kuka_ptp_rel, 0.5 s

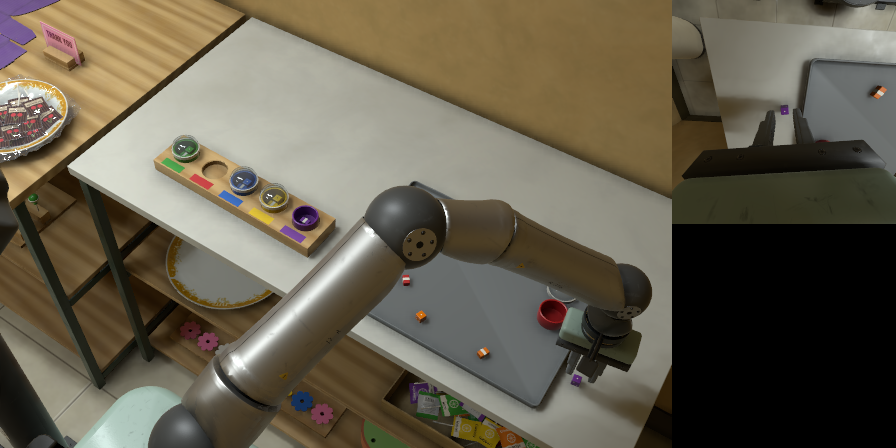R joints 18 51 -30 81 28 56 -62, 532 -365 57, 0 0 -100, -13 99 0, 25. Torso joints 488. Base. Camera -213 -367 1181, 54 34 -77, 55 -84 1

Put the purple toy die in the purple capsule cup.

PTP_REL {A1 0.90, A2 2.53, A3 1.66, A4 0.48, A5 0.72, A6 -3.21, A7 -1.29}
